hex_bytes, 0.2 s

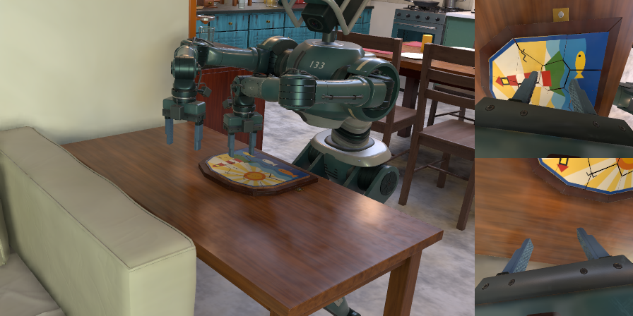R -127 487 1386, 0 100 0, 89 0 -45, 80. L 38 560 1532, 0 100 1, 92 0 39, 57. Base. Camera 605, 2 35 93, 100 -5 0

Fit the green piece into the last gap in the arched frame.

80080080080080080046E6D283B7748008008007C6800800800
